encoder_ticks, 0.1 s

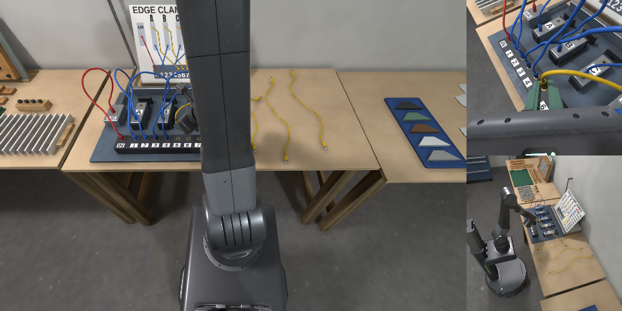R joints -11 26 115 82 33 -120, 418 184 965, 36 62 -70, 87 -50 1, 12. Torso joints 483. Base. Head 0 55. Camera -97 0 1514, 57 0 -82, 0 -100 0
1922,2341,3356,2983,2424,685,12,483,0,0,2048,2047,2674

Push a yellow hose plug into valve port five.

1919,2424,3351,3106,2422,542,0,483,0,0,2048,2048,2674
